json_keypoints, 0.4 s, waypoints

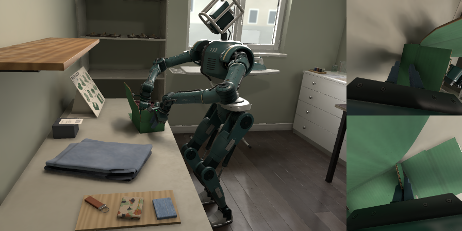R 520 -97 17, 23 -5 -97, -23 -97 0, 2. L 495 131 64, 28 -51 -82, 2 -85 53, 25. Base. Camera 855 1468 600, -32 -89 -33, -95 32 4
{"right": {"points": [492.0, -90.8, 133.6, 522.1, -85.9, 17.0, 517.0, -107.5, 16.9]}, "left": {"points": [462.3, 191.9, 161.7, 495.9, 111.8, 75.9, 494.9, 150.3, 51.7]}, "base": [0.0, 0.0, 0.000]}

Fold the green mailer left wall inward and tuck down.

{"right": {"points": [489.9, -88.8, 121.6, 518.8, -86.9, 4.7, 514.3, -106.4, 5.0]}, "left": {"points": [462.4, 197.7, 155.7, 503.9, 97.1, 95.0, 502.2, 145.9, 49.6]}}
